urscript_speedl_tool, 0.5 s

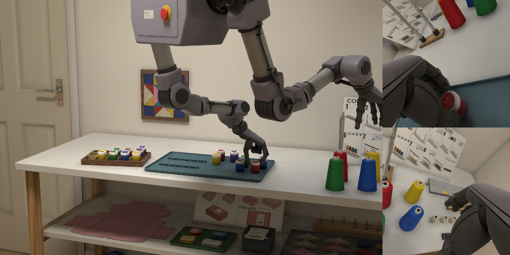R 588 347 1754, 0 100 0, 79 0 61, 96, tips 15 -12 123, 26 105 124, 5 106 125, -16 106 122, -40 102 103. L 252 561 2060, 0 100 0, -99 0 -11, 32, tips 15 -23 124, 23 -71 126, 5 -69 125, -11 -40 65, -27 -38 58. Base. Camera 610, 0 20 98, 100 0 0

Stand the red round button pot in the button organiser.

speedl(in_tool([0.000, 0.000, 0.000, 0.00, 0.00, 0.00]), a=5) # right
rq_move(0) # right
set_thumb([0.000, 0.000, 0.000]) # right
set_index([0.000, 0.000, 0.000]) # right
set_middle([0.000, 0.000, 0.000]) # right
set_ring([0.000, 0.000, 0.000]) # right
set_little([0.000, 0.000, 0.000]) # right
speedl(in_tool([-0.002, 0.004, -0.117, 0.00, 0.00, -0.05]), a=5) # left
rq_move(211) # left
set_thumb([0.000, -0.004, -0.002]) # left
set_index([0.000, 0.006, -0.001]) # left
set_middle([0.000, 0.008, -0.001]) # left
set_ring([0.000, 0.000, -0.008]) # left
set_little([0.000, -0.001, -0.005]) # left
set_base([0.000, 0.000, 0.000])
